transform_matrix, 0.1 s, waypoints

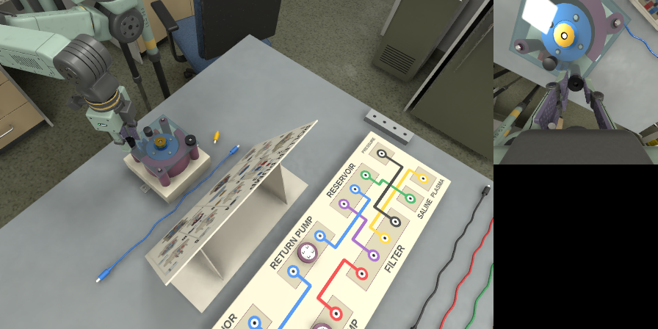R 603 -254 144, 0 0 -100, 57 -82 0, 26. Base. Camera 1075 -373 783, -30 37 -88, 74 67 3
matrix: 0.823 0.568 -0.001 0.603 0.568 -0.823 -0.003 -0.254 -0.002 0.002 -1.000 0.144; gripper: 0.026
base: 0.000 0.000 0.000

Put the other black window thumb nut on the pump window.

matrix: 0.820 0.572 -0.001 0.603 0.572 -0.820 -0.001 -0.253 -0.002 0.000 -1.000 0.143; gripper: 0.035
